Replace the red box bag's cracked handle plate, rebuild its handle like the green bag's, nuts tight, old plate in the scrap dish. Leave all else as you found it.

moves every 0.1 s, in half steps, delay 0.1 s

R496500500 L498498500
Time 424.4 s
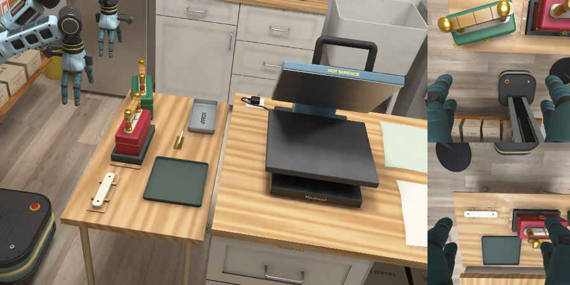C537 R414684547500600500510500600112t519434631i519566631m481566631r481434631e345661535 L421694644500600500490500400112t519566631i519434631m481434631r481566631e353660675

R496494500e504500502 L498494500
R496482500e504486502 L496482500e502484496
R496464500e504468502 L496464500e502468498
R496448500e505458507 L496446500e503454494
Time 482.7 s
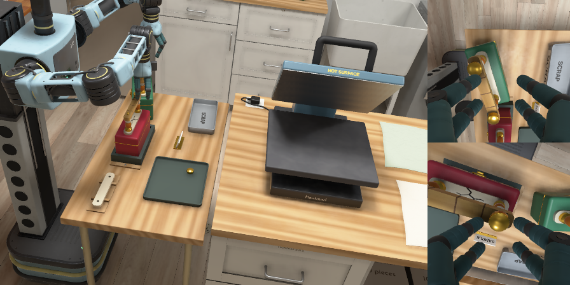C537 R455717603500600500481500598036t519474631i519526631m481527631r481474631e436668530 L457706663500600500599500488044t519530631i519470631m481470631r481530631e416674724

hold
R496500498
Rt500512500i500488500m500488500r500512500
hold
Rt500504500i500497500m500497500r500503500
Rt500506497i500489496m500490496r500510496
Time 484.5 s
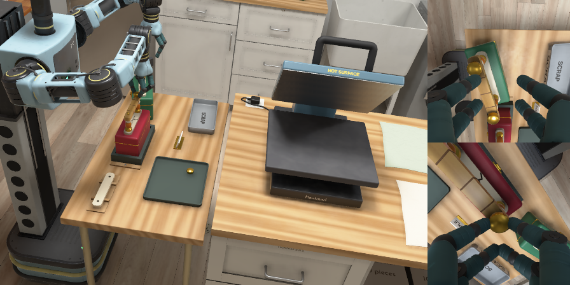C537 R454718606500600501430500572018t518484630i519518631m481505626r481495626e436670531 L457706663500600500599500488044t519530631i519470631m481470631r481530631e416674724

R492496503498454500500
hold
hold
R496496498500498500500
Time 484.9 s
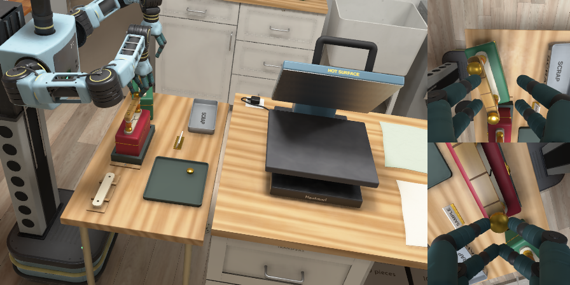C537 R453718607500600500413500550018t518484630i519518631m481505626r481495626e437671532 L457706663500600500599500488044t519530631i519470631m481470631r481530631e416674724

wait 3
Rt501520492i499468483
hold
R496494496
hold
hold
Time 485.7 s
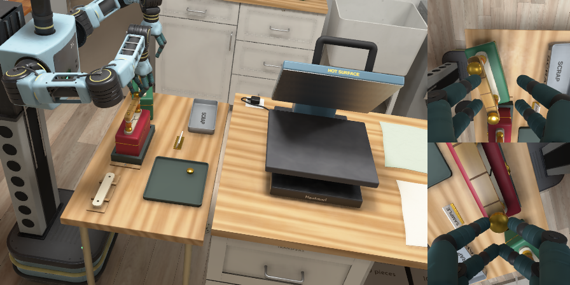C537 R453718607500600500413500549018t519483630i519517631m481505626r481495626e437671532 L457706663500600500599500488044t519530631i519470631m481470631r481530631e416674724

hold
hold
R490496501500462500500t500518492i499471485m500485492r500515492
R484496502500422500500t500517493i499472486m500487493r500513493
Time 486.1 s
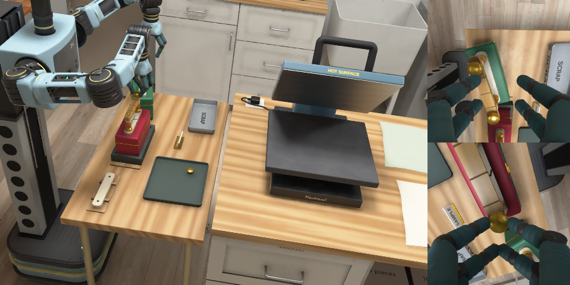C537 R453717606500600500412500548018t519483630i519517631m481505626r481495626e437671532 L457706663500600500599500488044t519530631i519470631m481470631r481530631e416674724

R478496502500386500500t500516494i499474487m500488494r500512494
R476496498500368498500i499474488r500511494
R474498494500360500500t499515494i499475488m500489494r500510495
R475498490500358500500i499476489m500489495
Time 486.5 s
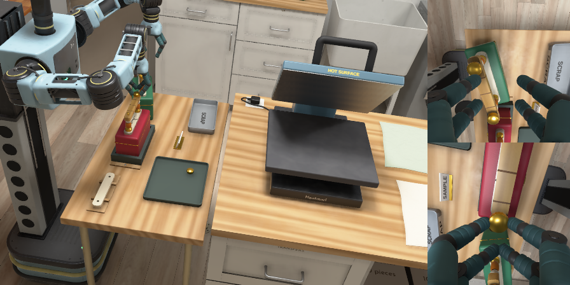C537 R450717607500600500400500493018t519483631i519517631m481506627r481495626e437673532 L457706663500600500599500488044t519530631i519470631m481470631r481530631e416674724

R477498484500358500500i499476489
R482498482500356498500
R486496479500356498500i499477489r500510495
R488496477498356500500i499477489e494494479
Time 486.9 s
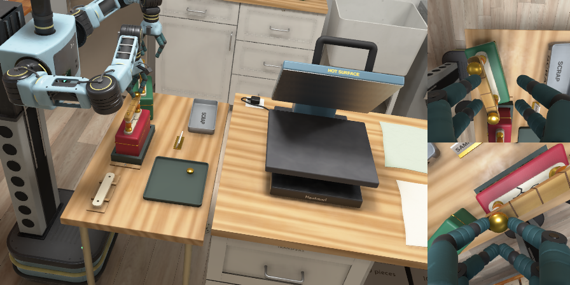C537 R446717605500600501449501414018t519483631i519517631m481506627r481494627e437676530 L457706663500600500599500488044t519530631i519470631m481470631r481530631e416674724

R494496475498356500500t500515494i499477489m500490494r500509495e492488477
R498496476500356500500i499477489
R504498476500356500500i499477489
R508498477500356498500i499477489m500490495
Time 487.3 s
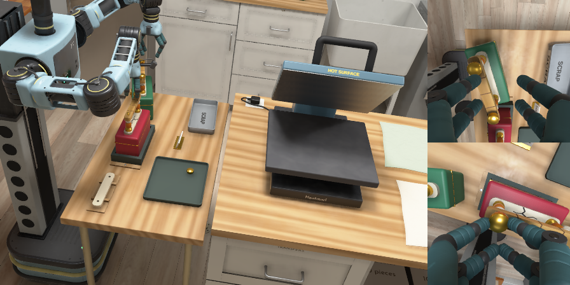C537 R446717601500600500532500405018t519483631i519517631m481506627r481494627e436675526 L457706663500600500599500488044t519530631i519470631m481470631r481530631e416674724

R512498481500356498500i499477489e495500486
R516496483500356500500i498477489e495490489
R517496490500356500500i498477489e497490494
R519496494500356500500i498477489e500504498
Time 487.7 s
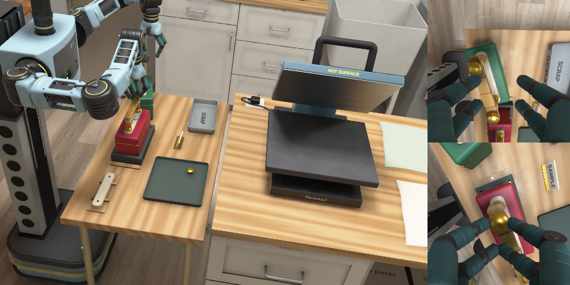C537 R448717598500600500593500463018t519483631i519517631m481506627r481494627e435676524 L457706663500600500599500488044t519530631i519470631m481470631r481530631e416674724

R520496498500356498500i498477489
R520498504500358498500i498477489
R515498507500366500500i498477489
R513498509500382500500t500511497i499482493m500493497r500507497
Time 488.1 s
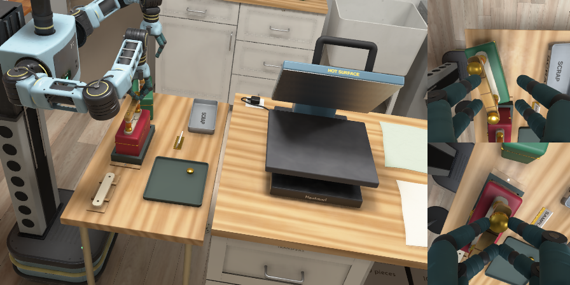C537 R452717598500600500589500546018t519483631i519517631m481506627r481494627e436677525 L457706663500600500599500488044t519530631i519470631m481470631r481530631e416674724

R508496505502420500500t500504499i500494498m500498499r500502499
Rt500499500i500501500m500501500r500499500
Rt500497500i500503500m500503500r500497500
Rt500495499i500504499m500505500r500495500
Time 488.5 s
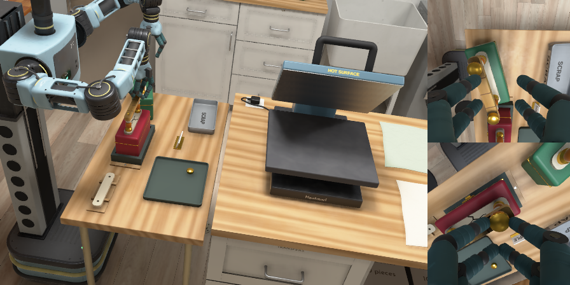C537 R454717599500600500560500580022t519482631i519520631m481507627r481493627e436678526 L457706663500600500599500488044t519530631i519470631m481470631r481530631e416674724

Rt500491500i500507499m500514502r500487502
Rt500494500i500507499m500515503r500485503
Ri500503500m500513503r500487503
Rm500508502r500492502
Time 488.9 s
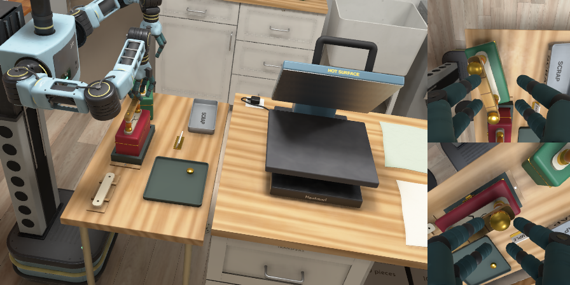C537 R454717599500600500560500580035t519475631i519526631m481517629r481483629e436678526 L457706663500600500599500488044t519530631i519470631m481470631r481530631e416674724

Rr500495501
R496498498500504500500r500497501
R492494495500536500500e495474493
R489488491500572500500m500501500e491460489
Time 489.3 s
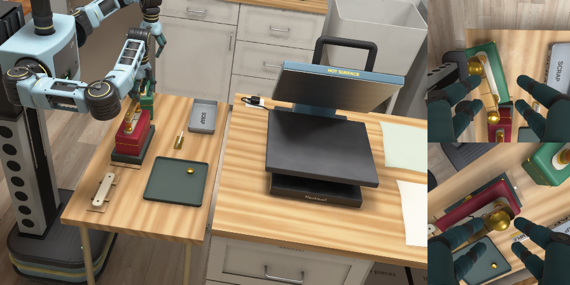C537 R454717599500600500562500579036t519474631i519527631m481525631r481475631e436678526 L457706663500600500599500488044t519530631i519470631m481470631r481530631e416674724

R483488488500608500500
R479492488500630500500
R477496492500640500500
R474498496500644500500
